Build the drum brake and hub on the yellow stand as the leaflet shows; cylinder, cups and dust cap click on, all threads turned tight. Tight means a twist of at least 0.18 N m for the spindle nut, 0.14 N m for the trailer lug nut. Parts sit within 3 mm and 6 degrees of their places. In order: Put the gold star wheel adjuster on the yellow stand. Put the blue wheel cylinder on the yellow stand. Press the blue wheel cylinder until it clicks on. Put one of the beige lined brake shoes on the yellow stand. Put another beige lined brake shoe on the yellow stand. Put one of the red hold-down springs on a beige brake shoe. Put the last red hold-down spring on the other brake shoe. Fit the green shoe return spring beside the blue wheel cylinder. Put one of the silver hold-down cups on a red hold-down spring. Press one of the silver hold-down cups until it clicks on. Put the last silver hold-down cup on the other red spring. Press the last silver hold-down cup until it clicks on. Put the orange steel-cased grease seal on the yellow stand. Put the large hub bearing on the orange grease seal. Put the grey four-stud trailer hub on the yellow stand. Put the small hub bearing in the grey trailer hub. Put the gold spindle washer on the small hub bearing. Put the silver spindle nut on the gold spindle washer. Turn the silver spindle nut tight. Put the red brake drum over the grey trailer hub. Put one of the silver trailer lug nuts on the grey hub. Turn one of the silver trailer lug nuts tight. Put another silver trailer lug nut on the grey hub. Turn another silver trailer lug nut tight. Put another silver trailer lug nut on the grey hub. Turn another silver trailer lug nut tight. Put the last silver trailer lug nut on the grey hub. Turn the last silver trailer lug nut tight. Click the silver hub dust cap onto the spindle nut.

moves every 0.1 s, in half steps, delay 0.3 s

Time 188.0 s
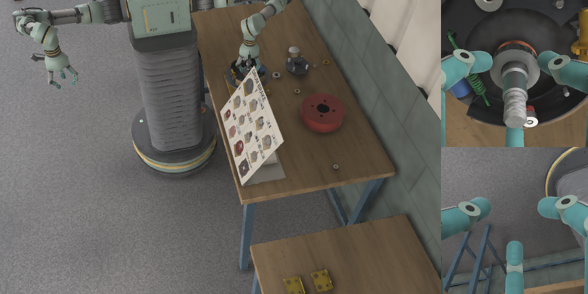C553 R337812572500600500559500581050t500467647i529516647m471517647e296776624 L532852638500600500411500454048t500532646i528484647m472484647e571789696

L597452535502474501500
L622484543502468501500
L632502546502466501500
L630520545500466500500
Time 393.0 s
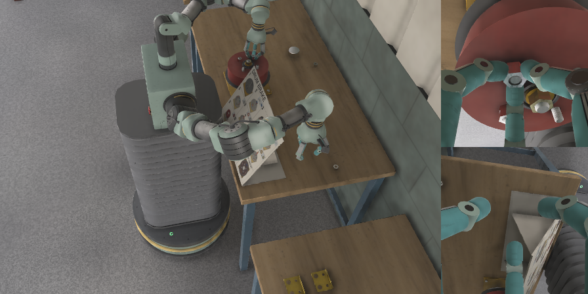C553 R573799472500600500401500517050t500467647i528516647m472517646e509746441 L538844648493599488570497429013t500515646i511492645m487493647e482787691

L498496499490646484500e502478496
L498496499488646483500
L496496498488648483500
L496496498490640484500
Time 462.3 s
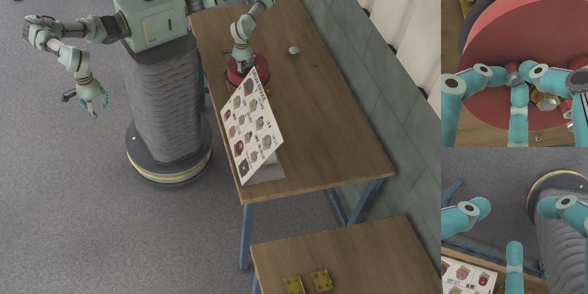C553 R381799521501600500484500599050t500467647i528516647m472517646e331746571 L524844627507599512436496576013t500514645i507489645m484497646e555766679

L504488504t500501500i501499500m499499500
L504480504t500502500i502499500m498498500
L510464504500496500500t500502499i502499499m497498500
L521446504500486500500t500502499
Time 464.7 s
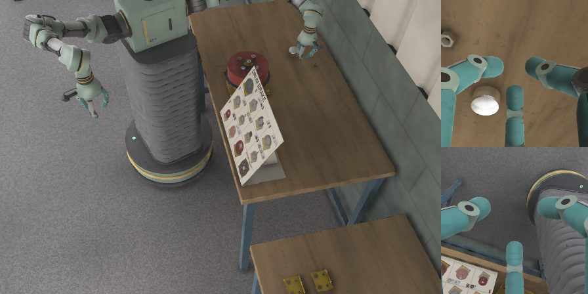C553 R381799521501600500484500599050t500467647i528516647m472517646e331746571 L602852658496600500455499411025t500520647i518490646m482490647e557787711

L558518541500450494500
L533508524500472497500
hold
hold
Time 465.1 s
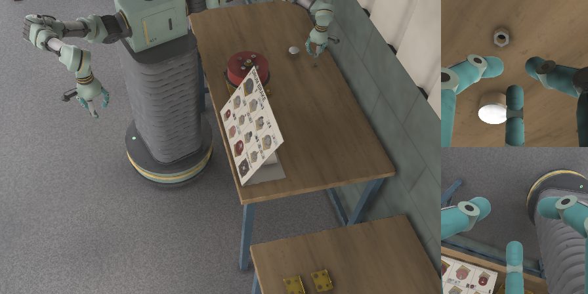C553 R382799521501600500484500599050t500467647i528516647m472517646e331746571 L618858668499600500499500400025t500520647i518490646m482490647e559789706

hold
hold
hold
hold
L494496500
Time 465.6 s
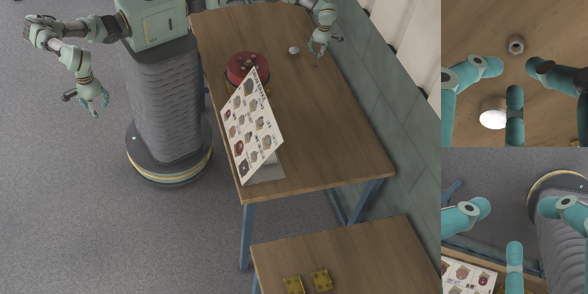C553 R381799521501600500484500599050t500467647i528516647m472517646e331746571 L621858670500600500507500400025t500520647i518490646m482490647e559790703

hold
hold
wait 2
L497512500500484500500t500504500i503498500m497498500
L499526499500470500500
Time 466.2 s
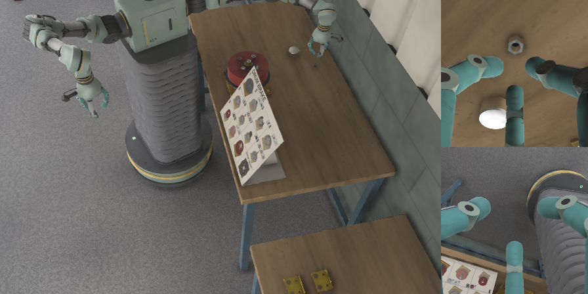C553 R381799521501600500484500599050t500467647i528516647m472517646e331746571 L621858670500600500507500400025t500520647i518490646m482490647e559790704

L499540499500458500500
L499544499499456499500
L497546500499456499500
L497548500499462499500
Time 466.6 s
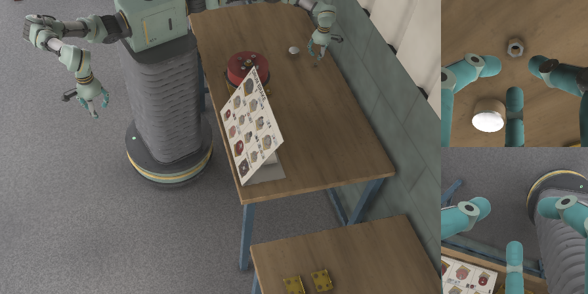C553 R381799521501600500484500599050t500467647i528516647m472517646e331746571 L621861670500600500517500401031t500524647i520488646m480489647e559791703

L496550501500474500500
L497546500
L497532500
hold
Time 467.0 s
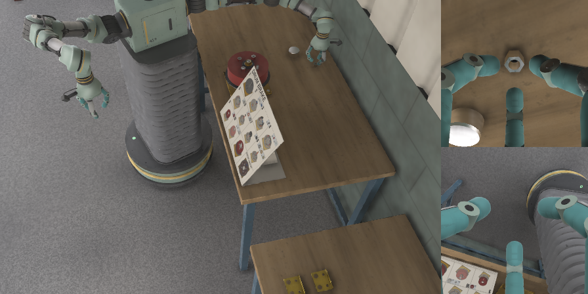C553 R381799521501600500484500599050t500467647i528516647m472517646e331746571 L621871670500600500542500409032t500524647i521488647m479488647e559796701

hold
hold
Lt500496500i497502500m504502500
Lt500495500i496503500m505503500
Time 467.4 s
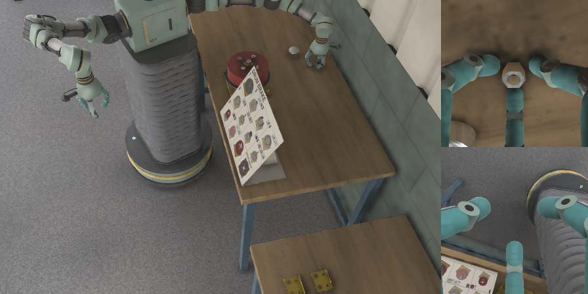C553 R382799521501600500484500599050t500467647i528516647m472517646e331746571 L621876669500600500544500410032t500524647i521488647m479488647e560798700

Lt500495500i496503500m505503500
Lt500495500i496503500m505503500
Lt500495500i496502500m505503500
Lt500495500i496502500m505503500
Lt500497500i499500500m501501500
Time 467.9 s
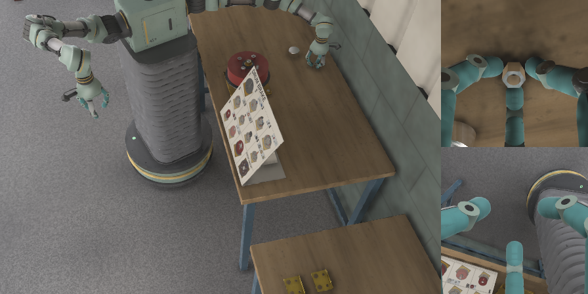C553 R381799521501600500484500599050t500467647i528516647m472517646e331746571 L621876669500600500544500410023t500519647i517490647m483490647e560798700

Lt500494496i491505495m509505494
Lt500487492i483510489m518510488
Lt500482490i477513485m524513484
Lt500483491m522513485
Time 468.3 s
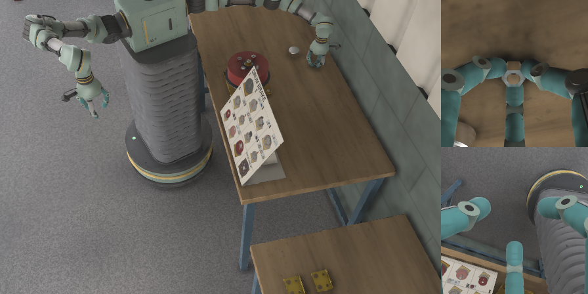C553 R381799521501600500484500599050t500467647i528516647m472517646e331746571 L621876669500600500544500410016t500515647i515491647m486492648e560798700

L496488501
L496480501
L496468501
L497460500
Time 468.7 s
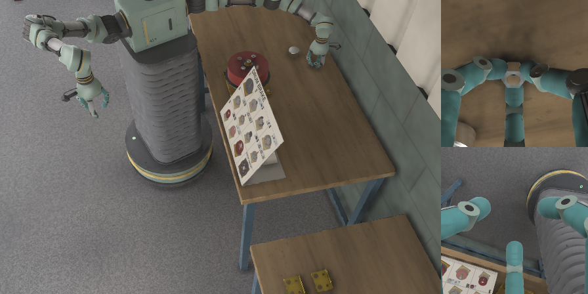C553 R382799521501600500484500599050t500467647i528516647m472517646e331746571 L621876669500600500544500410013t500514646i514492646m488493646e560798700

L499452501
L499452501
L497464503
L496480501
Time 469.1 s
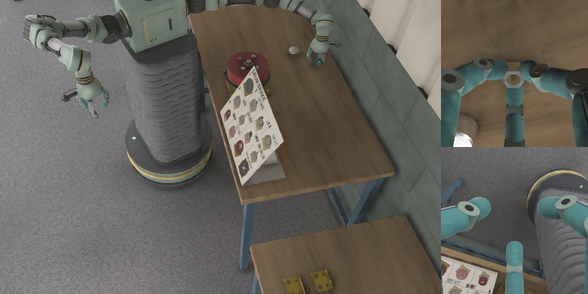C553 R382799521501600500484500599050t500467647i528516647m472517646e331746571 L621872669500600500544500410013t500514646i513492646m488493646e560796701

hold
hold
hold
Re506498497 L472484489500476500500e496484518
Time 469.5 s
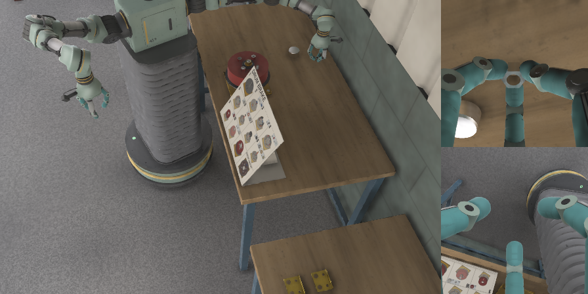C553 R381799521501600500484500599050t500467647i528516647m472517646e331746571 L621866670500600500544500410013t500514646i513492646m488493646e559794702

L446472475500452500500
L423462467500430500500
L415460464500422500500
L412458461500418500500
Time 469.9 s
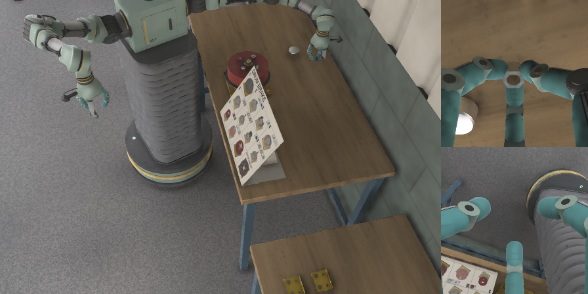C553 R382799521500600500484500599050t500467647i528516647m472517646e331746571 L619865668500600500550500413013t500514646i513492646m488493646e559793703

L412458458500416500500
L412458458500414500500
L412458458500414500500
L411458460499416501500
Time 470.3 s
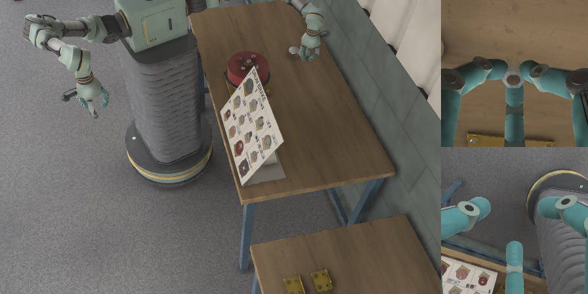C553 R381799521501600500484500599050t500467647i528516647m472517646e331746571 L603858661500600500586500449013t500514646i513492646m488493646e557790714

L411458460499416501500
L412458461499416501500
L413458460500416500500
L413458460500416500500
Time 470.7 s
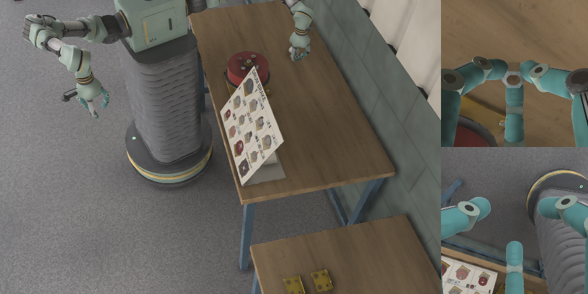C553 R381799521500600500484500599050t500467647i528516647m472517646e331746571 L590852655501600500600499491013t500514646i513492646m488493646e556790717

L412458458499414501500e505482475
L411460460499414501500
L412460458499416501500
L411462460500416503500
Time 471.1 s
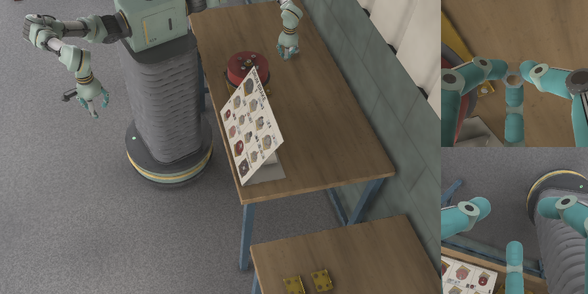C553 R381799521501600500484500599050t500467647i528516647m472517646e331746571 L573844647501600500589499545013t500514646i513492646m488493646e556788715

L411466460499416501500
L411470460499416501500
L411476460500416500500
L419490462500422503500
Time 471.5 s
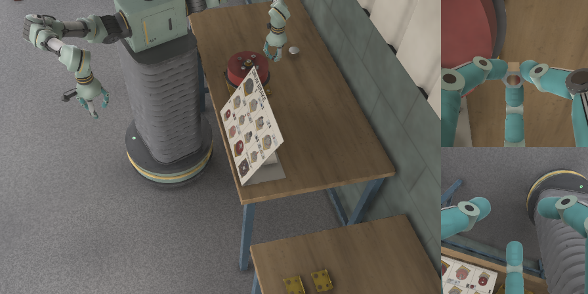C553 R381799521501600500484500599050t500467647i528516647m472517646e331746571 L558838639501600500556500583013t500514646i513492646m488493646e558785710

L430506468500434503500
L455510480499456501500e504500467
Le501494484
hold
